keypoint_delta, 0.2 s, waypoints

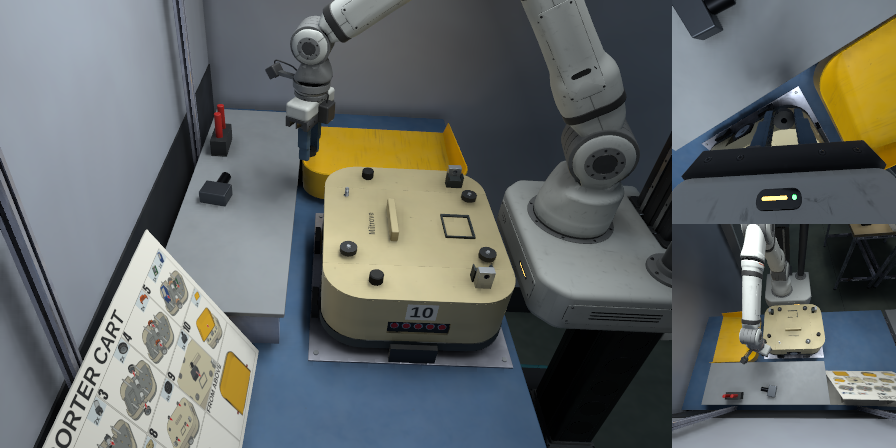R -22 580 949, -1 100 0, 45 0 89, 29. Base. Camera 769, 4 63 78, 100 -6 0

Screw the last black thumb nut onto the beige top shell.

R540480457516501526487500476 B500500500
